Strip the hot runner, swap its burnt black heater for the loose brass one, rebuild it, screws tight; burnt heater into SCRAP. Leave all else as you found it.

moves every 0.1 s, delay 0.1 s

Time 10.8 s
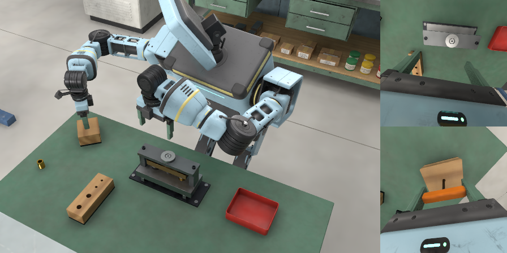C543 R391780556500600500476500597083e403731632 L472733491500600500581500442110e535707458

hold
R500494500 L502502495500497500500
R500482500 L506505486500491500500e514495493
R500467500 L511510473500483500500e525488489
R500453500e497491493 L516513461500476500500e535484487
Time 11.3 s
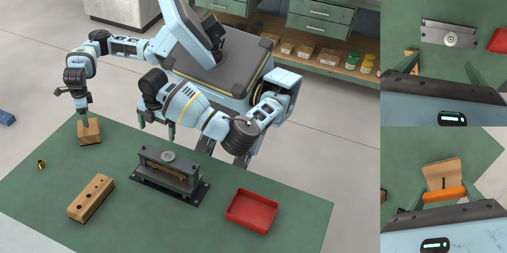C543 R391775556500600500476500597083e402731631 L473735486500600499587500450110e538706457

R502448498 L519516453500471500500e538488486
R505452496 L521517448500468500500e538500485
R512464492501501500500 L522520445501466500500e535510485
R523476484 L522520444500465500500
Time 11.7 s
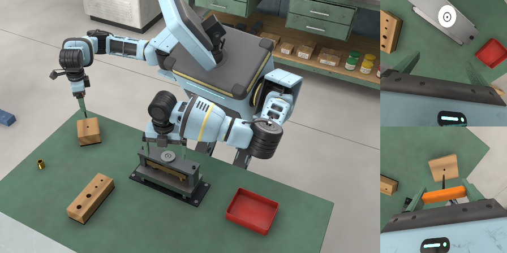C543 R393754555500600499476501597083e401728627 L482742465500600500600500494110e553702450

R535486476500502500500e493494471 L522519444500465500500
R545492470500502500500e493488467 L523520444500465500500
R550494467500502500500e494480465 L523520444499466500500
R551495467500502500500e497475460 L522520445500466500500
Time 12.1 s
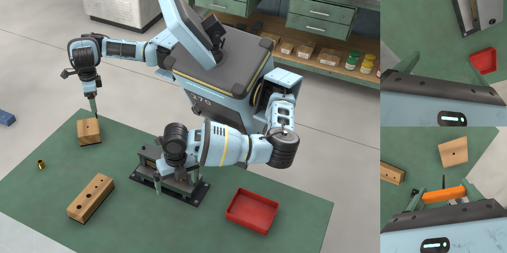C543 R409748543500600500479500598083e397724614 L491751440500600500588500547110e566707445

R551493466500503500500 L521516448500467500500
R551495466e503477453 L519517453499470500500e506504497
R550496466500502499500e507479451 L515516461499476500500e503508498
R550494466499503500500e511482448 L511509472500483500500
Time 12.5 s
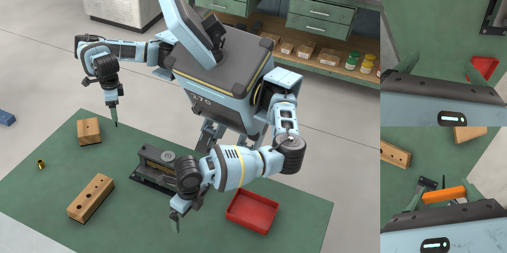C543 R431745528499600501482499598083e397714594 L500759417500600500557500582110e572711443

R551495467 L507506485500490500500
R551493466499502499500 L502500494
R551494466499503499500
R550495466
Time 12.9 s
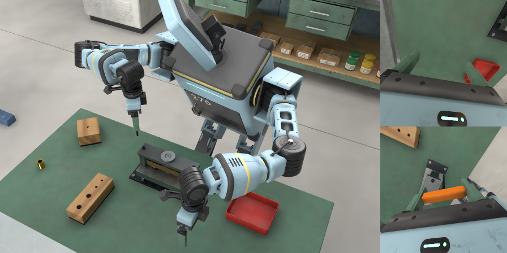C543 R454743512500600501486499599083e403707570 L502761411500600500545500589110e572713443

R550495466500502500500
R551495466500503500500e538486455
R551495466499502500500e542485459
R551494466499502500500
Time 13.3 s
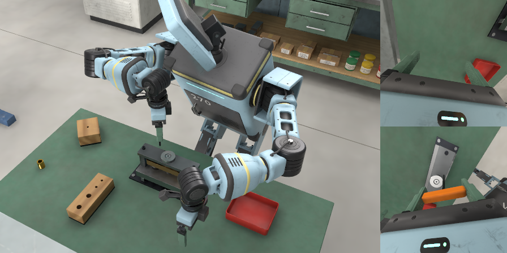C543 R476741496500600501490499599083e418702548 L502761411500600500546500589110e572713443

R549495468499502500500
R546495469499502500500
R538496474499502500500
R527497481
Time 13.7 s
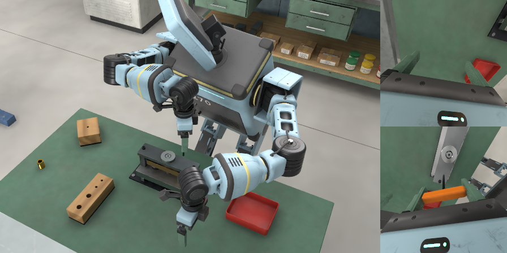C543 R497738482499600501493499600083e438698532 L502761411500600500546500589110e572713443

R515498489
R505498496
R500499499
hold
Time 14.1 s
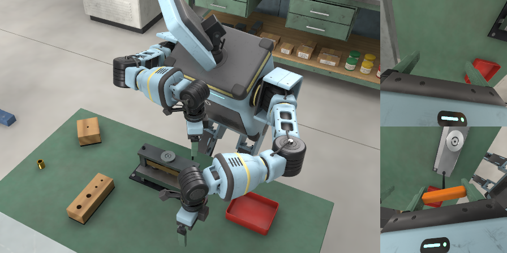C543 R503737478499600500494500600083e447697527 L502761411500600500546500589110e572713443

hold
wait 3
R501509500500502500490
R502518500500503500500
R503520500500503499500
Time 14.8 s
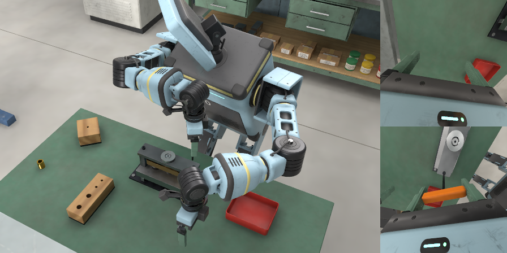C543 R503739478499600500495500600083e446698527 L502761411500600500546500589110e572713443

R503518501500502499500e498505499
R501512501
R500506500
R500505500
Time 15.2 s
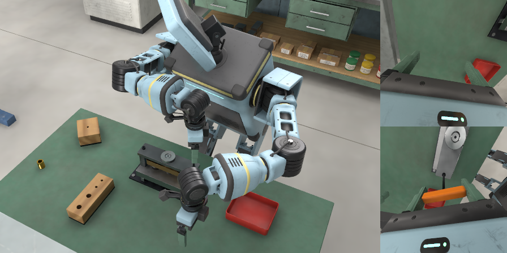C543 R504747478500600500498500600083e445701527 L502761411500600500546500589110e572714443

R500506500
hold
hold
R500501500500485500500
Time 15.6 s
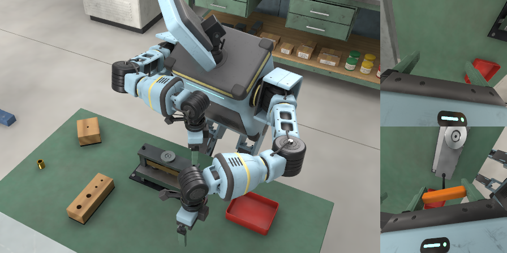C543 R504748478500600500498500600083e445702526 L502761411500600500546500589110e572714443

R500501500500468500500
R500500500501457500500
R501500500501450500500e502506497
R500500500500447500500
